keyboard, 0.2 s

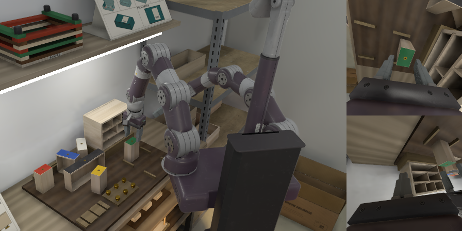R -16 873 1468, -73 69 1, -1 0 -100, 0. L -113 897 1297, -4 100 7, -87 -7 49, 53. Base. Camera 1042, 4 51 86, 100 -8 0

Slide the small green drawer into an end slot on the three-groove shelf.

L> a3 w2 k3 e3 l1
